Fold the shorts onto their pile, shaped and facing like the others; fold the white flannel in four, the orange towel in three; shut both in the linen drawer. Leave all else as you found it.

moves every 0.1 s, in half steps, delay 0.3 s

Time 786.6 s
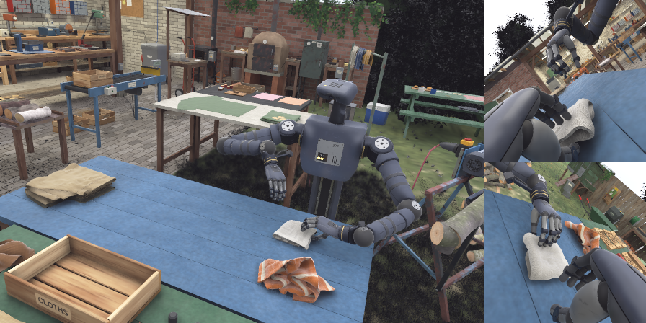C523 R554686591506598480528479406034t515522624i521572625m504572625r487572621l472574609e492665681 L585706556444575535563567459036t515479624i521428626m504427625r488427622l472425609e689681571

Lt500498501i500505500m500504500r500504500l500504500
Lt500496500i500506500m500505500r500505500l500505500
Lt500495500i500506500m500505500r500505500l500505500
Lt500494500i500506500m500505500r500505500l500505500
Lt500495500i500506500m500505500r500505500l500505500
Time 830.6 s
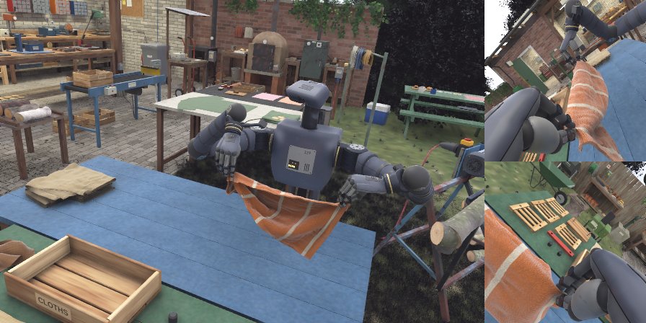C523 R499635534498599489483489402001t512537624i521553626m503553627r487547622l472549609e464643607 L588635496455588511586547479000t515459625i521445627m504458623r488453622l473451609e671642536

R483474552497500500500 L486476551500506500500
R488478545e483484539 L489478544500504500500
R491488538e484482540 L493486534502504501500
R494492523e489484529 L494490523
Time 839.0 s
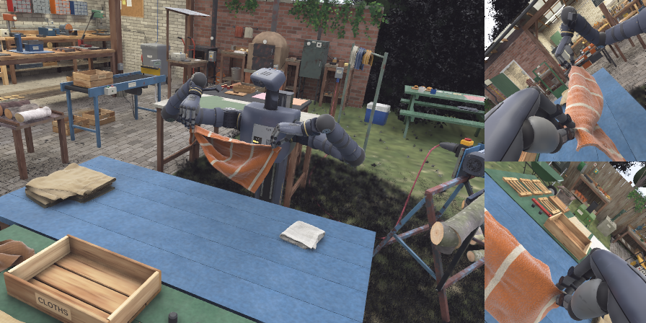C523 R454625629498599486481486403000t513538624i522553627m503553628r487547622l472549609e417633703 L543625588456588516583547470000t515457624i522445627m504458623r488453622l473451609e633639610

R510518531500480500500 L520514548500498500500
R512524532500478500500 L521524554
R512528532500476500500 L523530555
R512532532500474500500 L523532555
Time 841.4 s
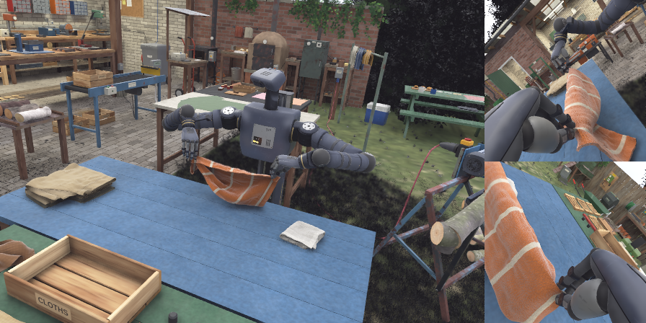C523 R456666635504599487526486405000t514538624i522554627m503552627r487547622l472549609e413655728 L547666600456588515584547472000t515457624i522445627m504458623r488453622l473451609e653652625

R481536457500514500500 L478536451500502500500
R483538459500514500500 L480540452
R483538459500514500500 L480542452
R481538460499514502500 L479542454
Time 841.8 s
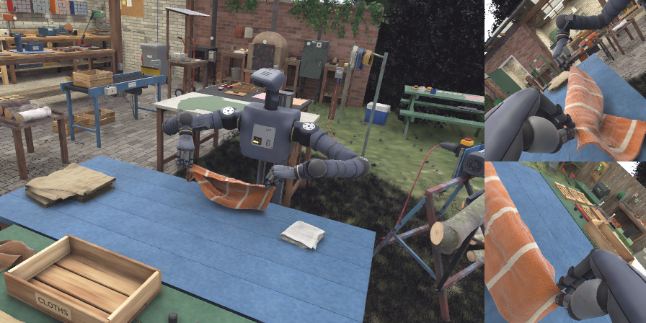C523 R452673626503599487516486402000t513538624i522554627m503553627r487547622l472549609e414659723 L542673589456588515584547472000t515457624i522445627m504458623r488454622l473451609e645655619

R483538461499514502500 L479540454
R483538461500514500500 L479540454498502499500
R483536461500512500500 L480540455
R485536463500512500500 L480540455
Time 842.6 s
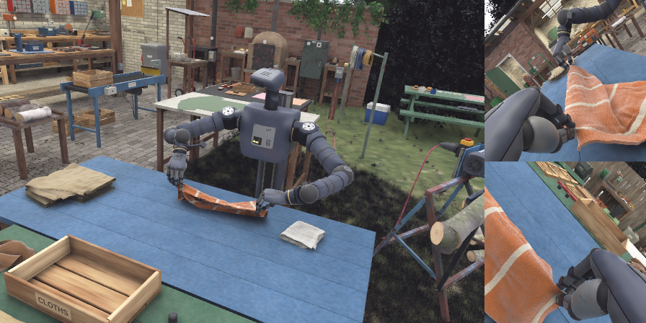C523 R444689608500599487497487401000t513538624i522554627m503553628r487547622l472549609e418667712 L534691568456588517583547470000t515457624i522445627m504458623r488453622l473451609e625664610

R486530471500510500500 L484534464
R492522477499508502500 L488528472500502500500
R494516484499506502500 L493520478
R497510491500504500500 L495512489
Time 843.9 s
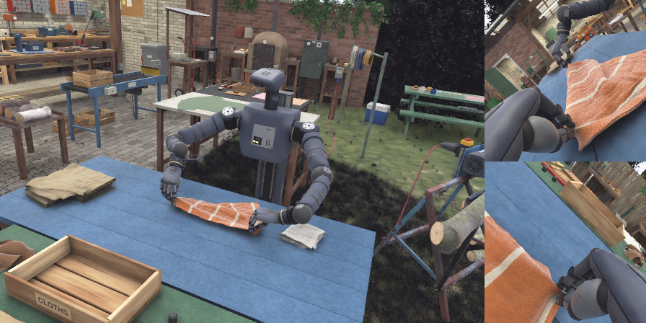C523 R440700597498599486484486402000t513538624i522553627m503553628r487547622l472549609e423673704 L528704555457588517582547468000t515456624i522444627m504458623r488453622l473451609e601665605

hold
Rt508541477i496473487m502484491
Rt506527487i498485493m501494494r499508501l498507501
Rt503500498i499508500m501510498r499517501l498519501 L500500500
Rt502482500i499520499m501523500r499525500l500526500
Rt502477501i499520499m501519499r501517500l501518500
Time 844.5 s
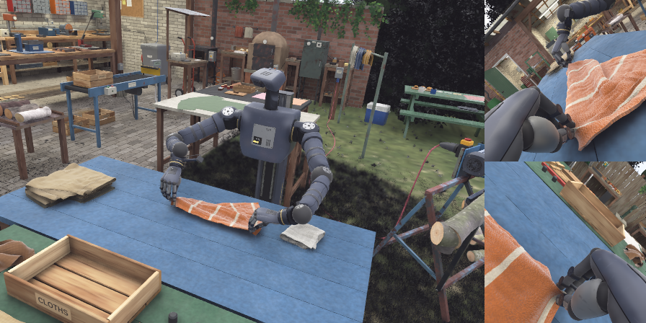C523 R440700598498599486484486402000t513538624i522553627m503553628r487547622l472549609e423673704 L528704555457588517582547468000t515456624i522444627m504458623r488453622l473451609e601665605

Rt502476501i498519497m500514499r502509499l501510499
Rt500490500i499508499m500504498r501506499l501505499
Rt500499500i500501500l501504499
Rr500504500
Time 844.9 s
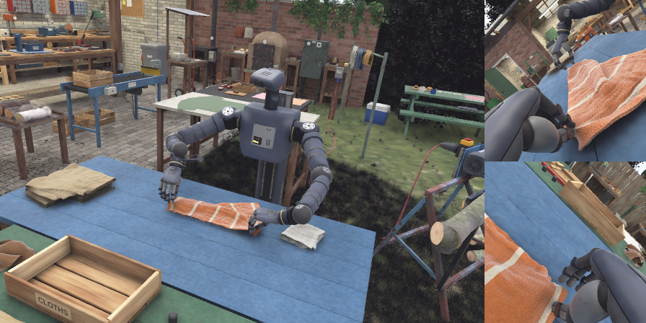C523 R439701598498599486484486402036t515522624i522572626m504574626r487571622l472573610e423673704 L528704555457588517582547468000t515456624i522444627m504458623r488453622l473451609e601665605

hold
hold
hold
hold
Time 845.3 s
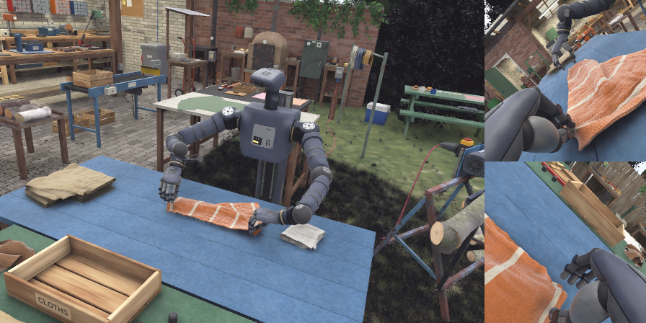C523 R439700598498599486484486402043t515518624i521576625m504576625r488576622l472578609e423673704 L528704555457588517582547468000t515456624i522444627m504458623r488453622l473451609e601665605

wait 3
R492482504e493486503
R485466507e489478505
R483452507
R490450508
R507450507503496500500
R531456507504490501500
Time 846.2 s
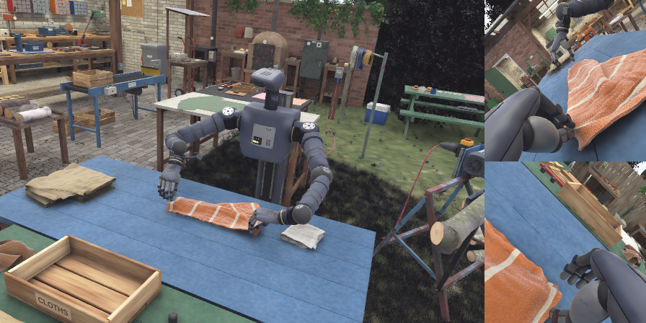C523 R438697598498599486484486402043t515518624i521576625m504576625r488576622l472578609e421671704 L528704555457588517582547468000t515456624i522444627m504458623r488453622l473451609e601665605

R556460510504488501500
R576466514506490499500
R589474516507490500500
R591480517507488500500
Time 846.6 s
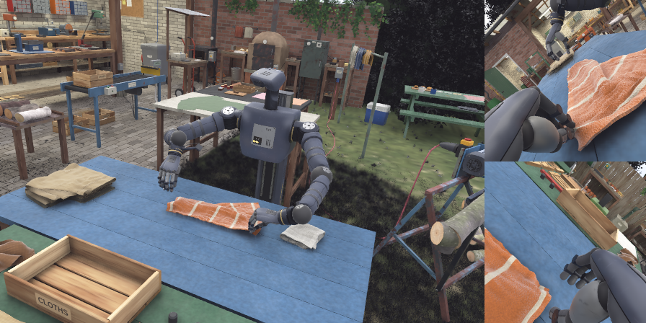C523 R439687600498599488487488402043t515518624i521576625m504576625r488576622l472578609e420666703 L528704555457588517582547468000t515456624i522444627m504458623r488453622l473451609e601665605

R586490516506490499500
R580496514504494498500
R576500514e516498470
R577500512503498500500
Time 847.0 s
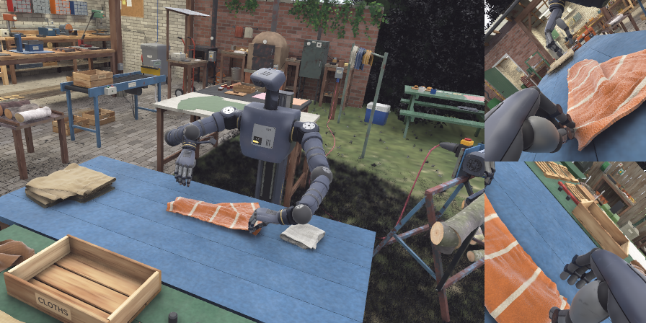C523 R457681603499600492495492400043t515518624i521576625m504576625r488576622l472578609e422665697 L528704555457588517582547468000t515456624i522444627m504458623r488453622l473451609e601665605

R577500512
R577502512503498500500
R576504514
R577504515502496501500
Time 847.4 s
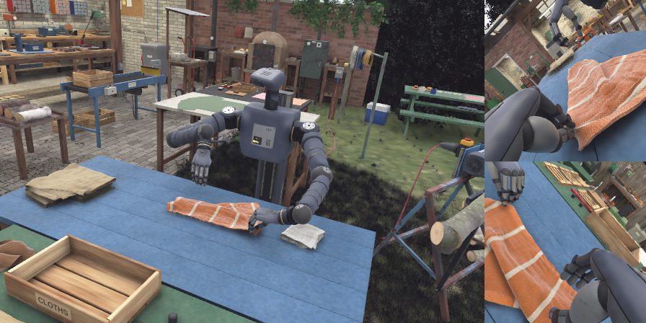C523 R474680607500600494498494400043t515518624i521576625m504576625r488576622l472578609e426665690 L528704555457588517582547468000t515456624i522444627m504458623r488453622l473451609e601665605

R579504513
R580506512503498500500
R580510512503498500500
R577510512503498500500
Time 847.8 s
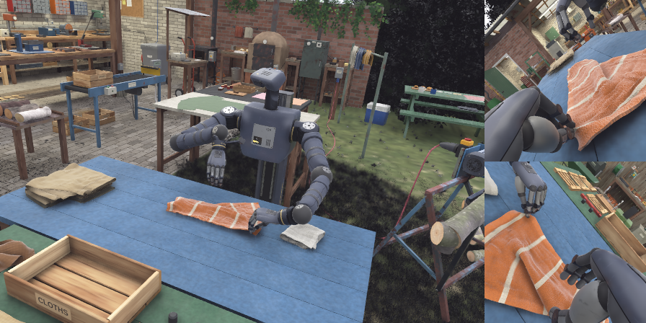C523 R491681610500600495500495400043t515518624i521576625m504576625r488576622l472578609e432667682 L528704555457588517582547468000t515456624i522444627m504458623r488453622l473451609e601665605

R572512511
R566512510501498498500e537498467
R553510508e533500474
R538508505
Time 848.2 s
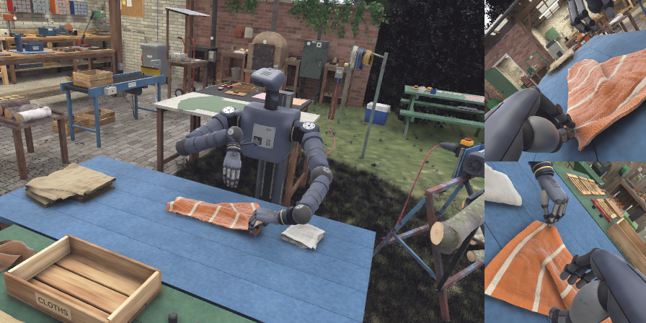C523 R506683612500600497501497400043t515518624i521576625m504576625r488576622l472578609e442668673 L528704555457588517582547468000t515456624i522444627m504458623r488453622l473451609e601665605

R520504502
R506502502502500501500
hold
hold
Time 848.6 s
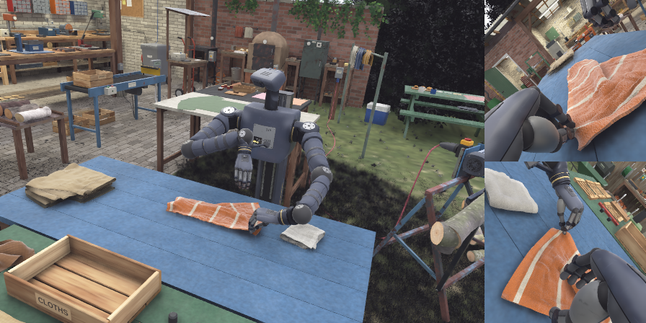C523 R520685614500600498502498400043t515518624i521576625m504576625r488576622l472578609e449669667 L528704555457588517582547468000t515456624i522444627m504458623r488453622l473451609e601665605

R505504496498498499500r500499500l500499500
R512512494498496499500t500506500i500497500m500499500
R517520493500494500500t500501500i500499500
R521526490500494500500t500508499i500496499m500498500
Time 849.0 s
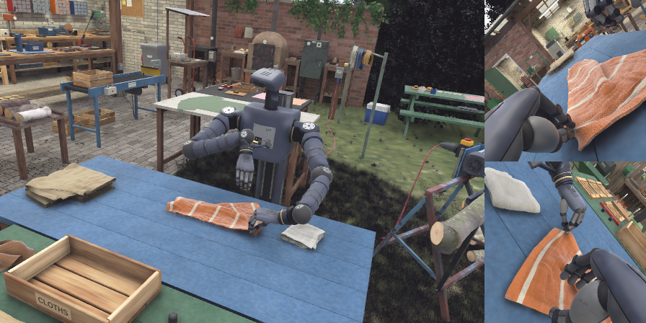C523 R520685614500600498502498400043t515518624i521576625m504576625r488576622l472578609e450669666 L528704555457588517582547468000t515456624i522444627m504458623r488453622l473451609e601665605

R522530489500494500500t500498500i500501500m500499500
R522534489500494500500i500501500
R521536490498492499500
R520538492498492499500
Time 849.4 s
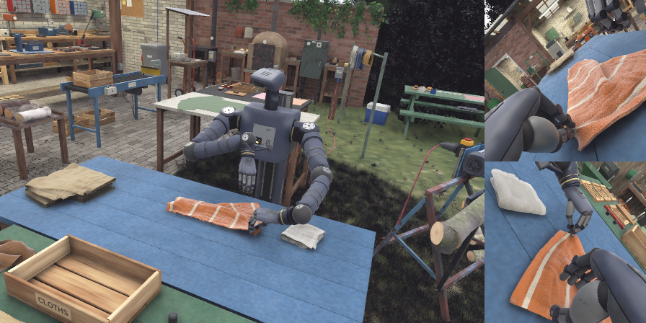C523 R524689612500600498506498400038t515521624i521574625m504575625r488575622l472577609e452671666 L528704555457588517582547468000t515456624i522444627m504458623r488453622l473451609e601665605

R515538493498494499500
R511538495500496500500
R509538497500498500500
R507534497
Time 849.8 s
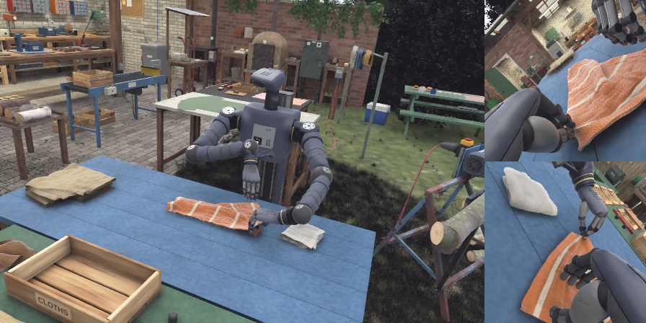C523 R529697610500600498511498401040t515519624i521574625m504574625r488575622l472577609e454675666 L528704555457588517582547468000t515456624i522444627m504458623r488453622l473451609e601665605

R506528499
R503520500
R500512500
R500504500
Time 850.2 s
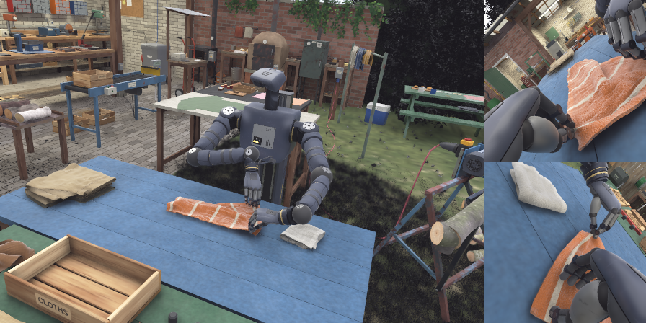C523 R531705609500600498513497401040t515519624i521574625m504574625r488575622l472577609e456679668 L528704555457588517582547468000t515456624i522444627m504458623r488453622l473451609e601665605

R500500500
hold
hold
R500502500
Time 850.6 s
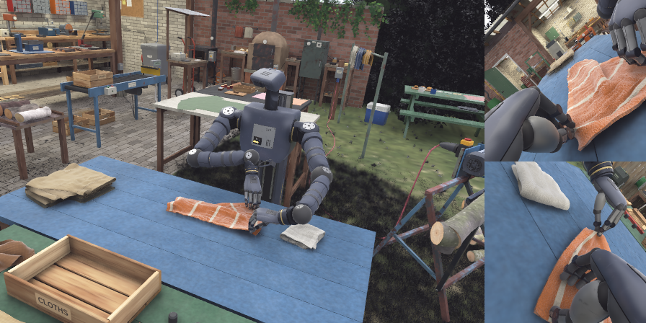C523 R531708609501600497513497401040t515519624i521574625m504574625r488575622l472577609e456680668 L528704555457588517582547468000t515456624i522444627m504458623r488453622l473451609e601665605

R500504500
R500506500
R500504500
R500504500
R500506500
hold
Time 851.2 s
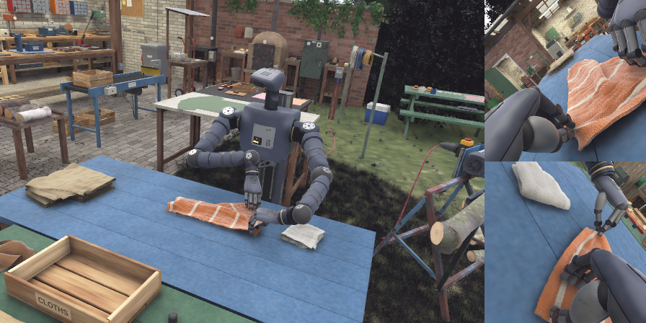C523 R531709609501600497513497401040t515519624i521574625m504574625r488575622l472577609e456680668 L528704555457588517582547468000t515456624i522444627m504458623r488453622l473451609e601665605

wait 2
Rt500505500i500495500m500496500r500495500l500495500
R500504497
R501506496m500496500r500495500l500495500
R500506493t500504500i500495500m500496500r500495500l500495500
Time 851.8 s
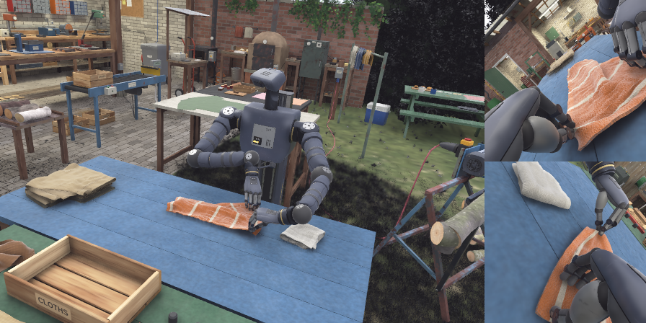C523 R531709609501600497513497401040t515519624i521574625m504574625r488575622l472577609e456681669 L528704555457588517582547468000t515456624i522444627m504458623r488453622l473451609e601665605

R500504493t500504500i500495500m500496500r500495500l500495500
R500506493t500505500i500495500m500496500r500495500l500495500
R500506493t500505500i500495500m500496500r500495500l500495500
Rt501505500i500495500m500496500r500495500l500495500
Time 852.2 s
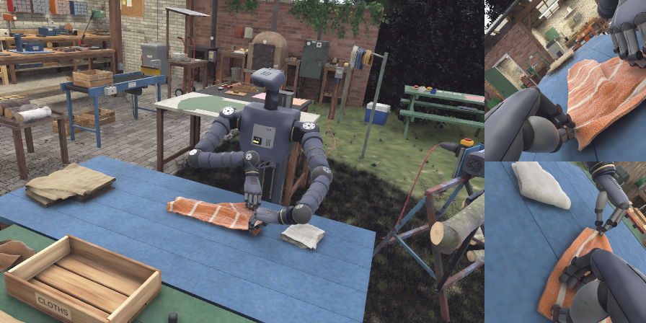C523 R531709608501600498513497401032t515522624i521569625m504569625r488569622l472571609e456681668 L528704555457588517582547468000t515456624i522444627m504458623r488453622l473451609e601665605

R502506494t501506500i500495500m500496500r500495500l500495500
R500506493t501506500i500494500m500496500r500495500l500495500
R500506493t500506500i500494500m500496501r500495500l500495500
R502506494t500506500i500494500m500496501r500495500l500495500
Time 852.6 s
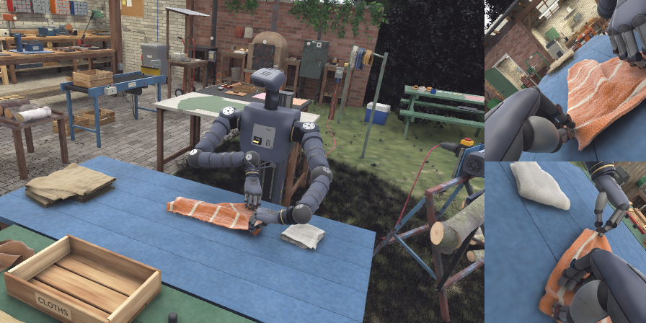C523 R531709607501600497513497401024t514525625i521564626m504565625r488563622l472564609e457680668 L528704555457588517582547468000t515456624i522444627m504458623r488453622l473451609e601665605

R502506494t500506499i500494499m500495500r500495500l501495500
R501506496t501507500i500493500m500495500r500495500l501495500
R501506496t501507500i500494500m500494500r500495500l500495500
Rt501507500i500494499m500495500r500495500l500495500
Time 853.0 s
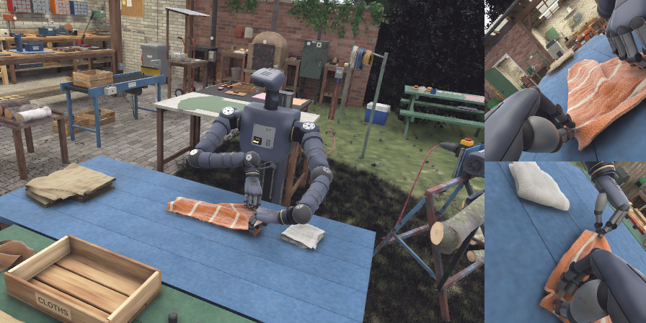C523 R532709606501600497513497401013t514530625i521557626m504559626r488557622l472558609e457680667 L528704555457588517582547468000t515456624i522444627m504458623r488453622l473451609e601665605

Rt500503499i500494498m500494499r500495500l500495500
Rm500494500
Rm500494500
Rt502521494i498492497m500497498
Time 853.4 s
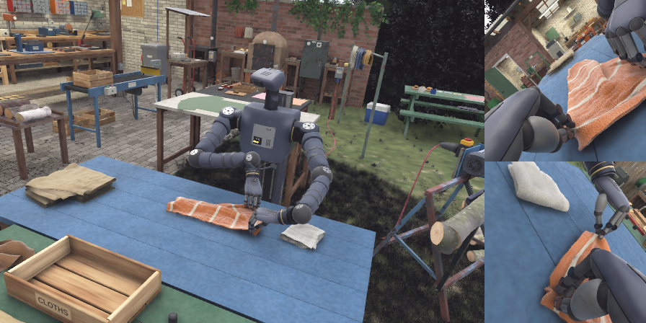C523 R532709605501600497513497401004t515534625i521552626m504554626r488551622l472553609e458680667 L528704555457588517582547468000t515456624i522444627m504458623r488453622l473451609e601665605

Rt504536485i497484493m501493495
R499506502t507547474i497477488m501490492 L500498500
R493494503500496500500 L500492500500498500500
R491480503500492500500i496476487m501489493 L499482502500496500500
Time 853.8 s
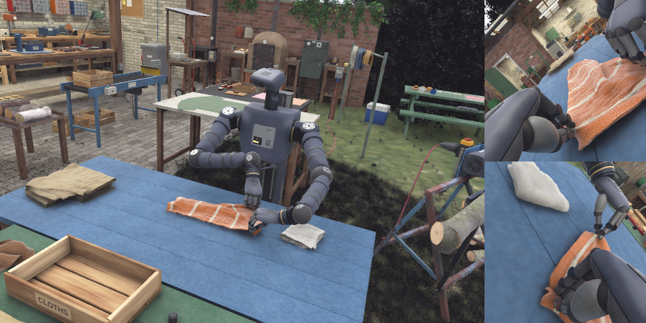C523 R532709605501600497513497401001t515533625i522549625m504549626r488547622l472549609e458680667 L528704555457588517582547468000t515456624i522444627m504458623r488453622l473451609e601665605

R484464506500490500500t507542475m503491495 L497470505500494500500
R480450508500488500500 L494462508500492500500
R474442509502486501500m501490495 L494456508498490499500
R470438508502484501500 L495452511498488499500
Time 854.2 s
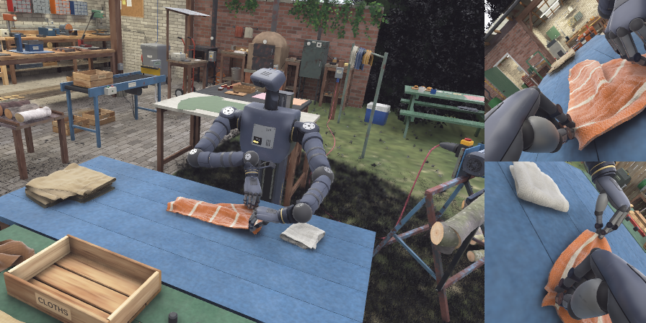C523 R531708605500600497516497401000t514539624i521550626m502548624r488547622l472549609e456679667 L528702555456588517583547469000t515456624i522444627m504458623r488453622l473451609e603665605

R465438508502482501500 L495448511500486500500e544482504
R464440506502480501500m500488494 L496448512501486498500e539478503
R461442507500478500500i496474486 L496448512501486498500e537476504
R457444506501478498500t506540476 L495450514501484498500
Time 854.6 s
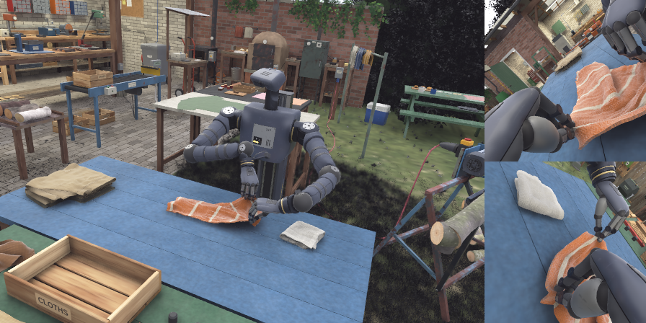C523 R525696607500600498526498403000t515541624i522551626m505550625r488547622l472549609e451673668 L526693557456589513585546474000t515456624i522445627m504458623r488453622l473451609e611663606

R455446505503478500500 L497448515500484500500
R454446502502476501500 L499448516498484499500
R452446503500476500500m497486492 L499446516498484499500
R452446503500478500500 L497446518501484498500
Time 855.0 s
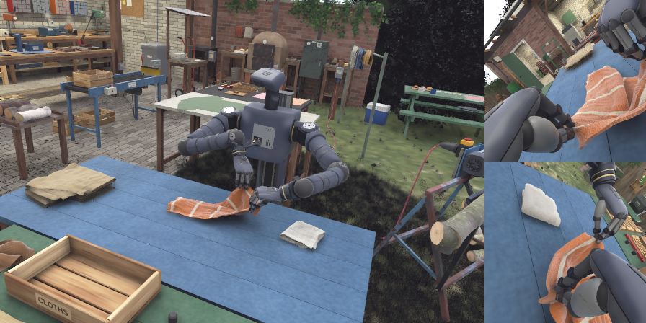C523 R518685608500600498539498408000t516543623i523551626m508551626r488547622l472549609e443666670 L525684559456589509588545483000t515456624i522445627m504458623r488453622l473451609e619658606

R452446503502478501500 L498448520501484498500
R454446502502478501500m498486492 L498446520500486497500
R461446504502478501500 L498444520500486497500e521462505
R462444505502480501500i495473486 L497442522501486498500
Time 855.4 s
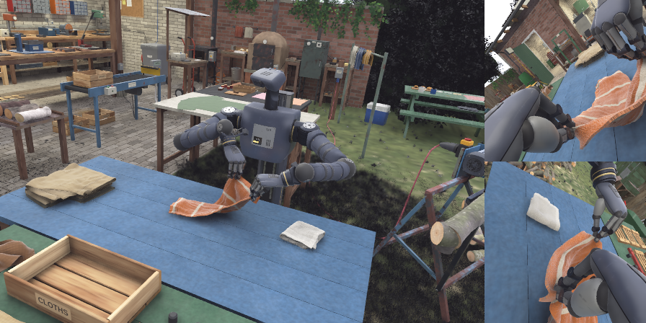C523 R507672609500600499556499417000t516544623i523552626m507551626r488547622l472549609e437660674 L525671562456590503590544495000t515456624i522444627m504458623r488453622l473451609e626653608

R461442507500482500500t507532479 L496442527501486498500
R461442507500484500500t508531480 L495442531500488497500
R461442507500484500500t502496502i499498499m501500499r500502500l500501500 L495440535498488499500
R463440508500484500500i499501500m501500500r500504500l500504500 L495440538501488498500
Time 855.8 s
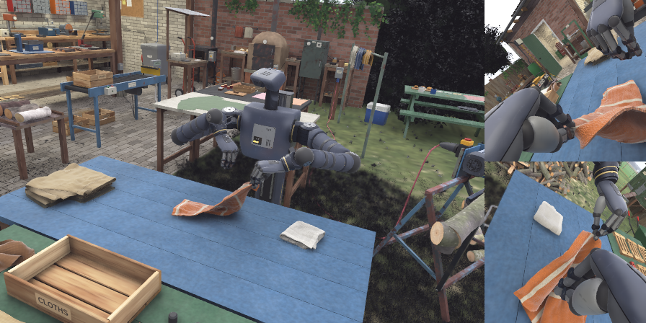C523 R497660610500600500569500427000t513550621i522548625m504550625r488547622l472549609e434654675 L524659567458591498590542505000t515456624i522444627m504458623r488453622l473451609e630646609

R463440508500484500500t503498501i499499499m501499499 L494440540501488498500
R463440508500484500500t506526486i497481491m501491495 L496438541501488498500e504456505
R465440508502484501500t506528483i498480490 L496438541501488498500
R470438508502484501500t504519489i498485493m500493496e504456498 L497436542500488497500
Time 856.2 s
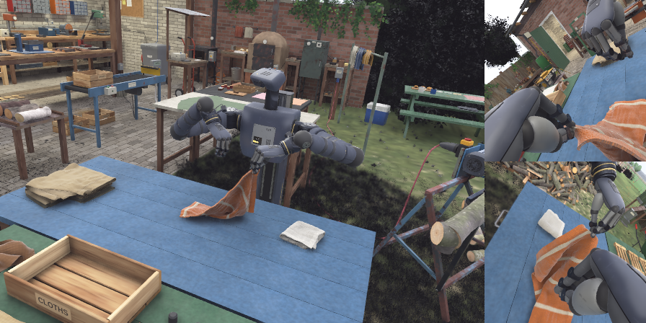C523 R489647611500600500577500436000t513548622i522551626m504551625r488549622l472550609e433647675 L523646574459591494590541513000t515456624i522444627m504458623r488454622l473451609e632639610

R475438507500484500500t503509495i500491497m500495498e507450493 L497438542500488497500
R478438504500486500500t502501498i501497499m500497499e507444497 L501436540501488498500
R483438503500486500500t500494501i499502501m500499500e508442503 L504436537501488498500
R487438505500486500500t500495501e510436502 L506438533501488498500
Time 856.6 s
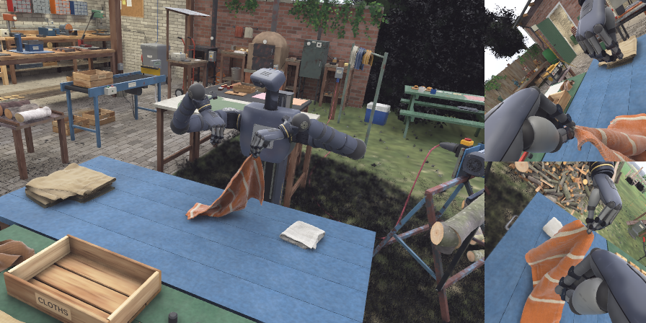C523 R482635613500600500583500445000t513550621i521550625m504551626r488551622l472553609e434639674 L522635582461592491589540521000t515456624i522444627m504458623r488454622l473451609e633630611

R494436505500490500500m500501500e514436505 L507436532501492498500
R499436509500494500500e516440501 L508434530
R502436514t500497500e514442507 L509436528500498500500
R505436518499498502500e515442510 L509436526500498500500
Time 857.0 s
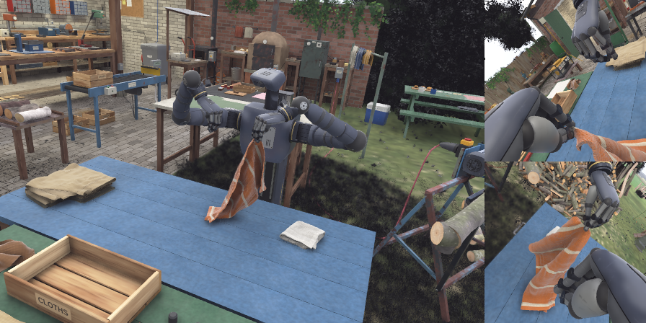C523 R478620614500600500590500456000t513546621i523550626m503550625r488551622l472553609e435626674 L523619591464592488587538530000t515456624i522444627m504458623r488453622l473451609e632622612

R507436522e516446511 L509434526500498500500
R507436525500498500500i501501500e519444515 L509434526500498500500
R507440525e519450511 L508440523500498500500
R508446523500498500500e519460508 L508446520500498500500
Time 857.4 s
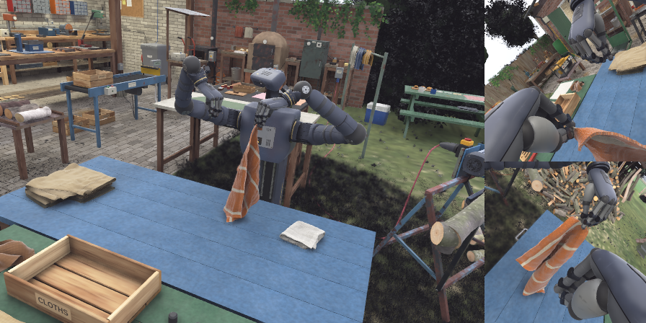C523 R478606616500600500591500459000t513546620i523550626m503551625r488551622l472553609e439613676 L525606597464593487587538532000t515456624i522444627m504458623r488453622l473451609e630614613

R509456518 L506456516
R507468515 L505468511500498500500
R504482508 L504482505
hold
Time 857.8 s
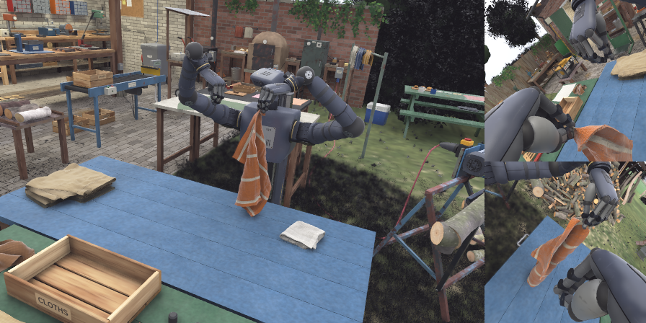C523 R479593621500600500592500460000t513545621i523548625m503551625r488551622l472553609e443603679 L527592602464592487586538533000t515456624i522444627m504458623r488454622l473451609e627607615

Rt500499500
Rm500499500
hold
L499500502
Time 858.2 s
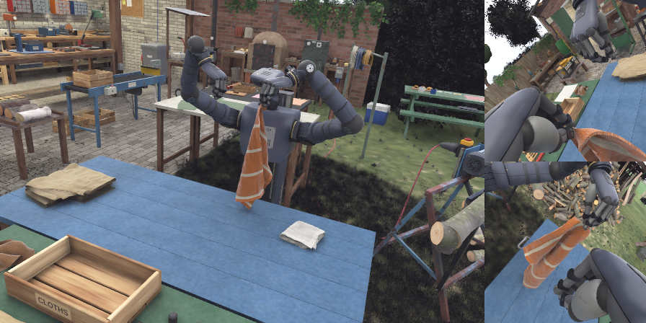C523 R480589623500600500592500460000t512544621i523548625m503551625r488551622l472553609e445600679 L528588603465592486586538534000t515456624i522444627m504458623r488453622l473451609e626605616

hold
hold
hold
hold
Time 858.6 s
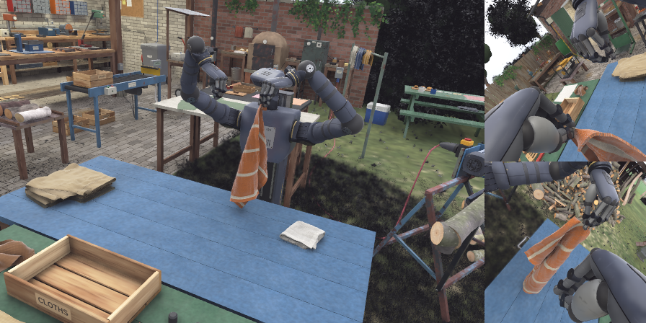C523 R480589623500600500592500460000t512544620i523548625m503551626r488551622l472553609e444600679 L527588603465592486586538534000t515456624i522444627m504458623r488453622l473451609e626605616

hold
hold
Rm500499499
hold
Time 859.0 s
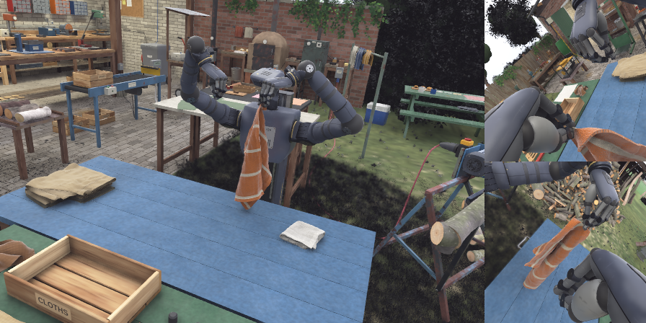C523 R480589623500600500592500460000t512544620i523548625m503551626r488551622l472553609e445600679 L527588603465592486586538534000t515456624i522444627m504458623r488453622l473451609e626605616

hold
Rm501499500
hold
hold
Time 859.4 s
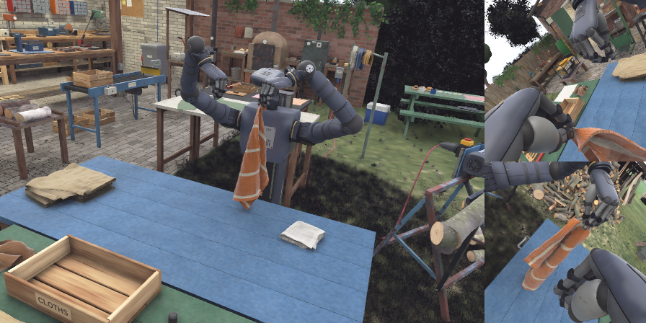C523 R480589623500600500592500460000t512544620i523548625m503551625r488551622l472553609e445600679 L527588603465592486586538534000t515456624i522444627m504458623r488453622l473451609e626605616

hold
hold
hold
hold
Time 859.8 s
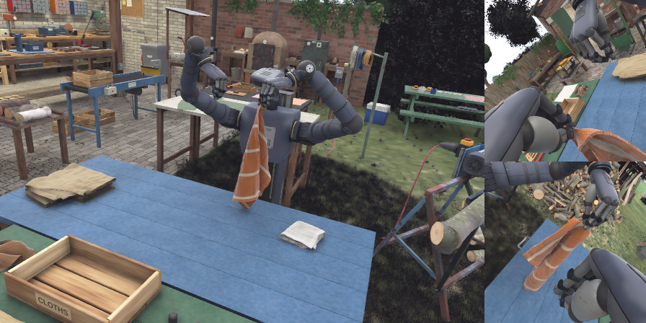C523 R480589623500600500592500460000t512544621i523548625m504551626r488551622l472553609e444600679 L527588603465592486586538534000t515456624i522444627m504458623r488453622l473451609e626605616

hold
Rm500498499
hold
hold
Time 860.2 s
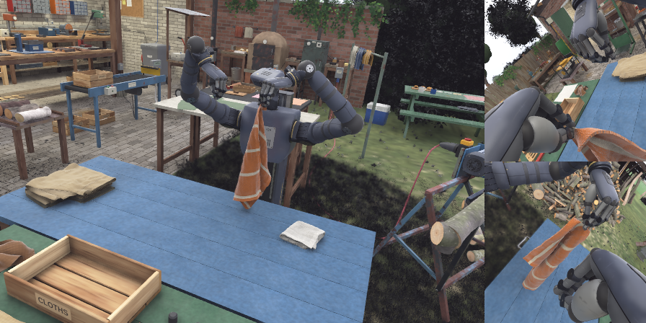C523 R480589623500600500592500460000t512543621i523548625m504551626r488551622l472553609e444600679 L527588603465592486586538534000t515456624i522444627m504458623r488453622l473451609e626605616

hold
hold
hold
hold
